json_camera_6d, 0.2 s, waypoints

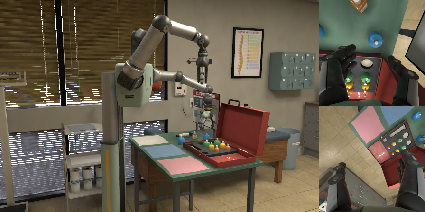R 260 -153 1605, 0 99 15, 17 -15 97, 126, tips 0 -75 145, 23 74 147, 0 74 147, -23 74 147. L 389 178 2145, 0 99 16, 93 -6 37, 77, tips 0 48 145, 23 -46 147, 0 -46 147, -23 -47 147. Base. Camera 631, 0 -99 -15
{"right": {"position": [0.260, -0.153, 1.605], "rotation": [-0.985, -0.027, 0.171, 0.173, -0.150, 0.973], "gripper": 0.126, "thumb": [0.000, -0.075, 0.145], "index": [0.023, 0.074, 0.147], "middle": [0.000, 0.074, 0.147], "ring": [-0.023, 0.074, 0.147]}, "left": {"position": [0.389, 0.178, 2.145], "rotation": [-0.377, -0.150, 0.914, 0.926, -0.064, 0.372], "gripper": 0.077, "thumb": [0.000, 0.048, 0.145], "index": [0.023, -0.046, 0.147], "middle": [0.000, -0.046, 0.147], "ring": [-0.023, -0.047, 0.147]}, "base": [0.000, 0.000, 0.000]}

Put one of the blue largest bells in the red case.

{"right": {"position": [0.260, -0.152, 1.605], "rotation": [-0.985, -0.026, 0.171, 0.173, -0.151, 0.973], "gripper": 0.126, "thumb": [0.000, -0.075, 0.145], "index": [0.023, 0.074, 0.147], "middle": [0.000, 0.074, 0.147], "ring": [-0.023, 0.074, 0.147]}, "left": {"position": [0.393, 0.188, 2.173], "rotation": [-0.387, -0.150, 0.910, 0.922, -0.066, 0.381], "gripper": 0.078, "thumb": [0.000, 0.048, 0.145], "index": [0.023, -0.047, 0.147], "middle": [0.000, -0.047, 0.147], "ring": [-0.023, -0.047, 0.147]}, "base": [0.000, 0.000, -0.001]}
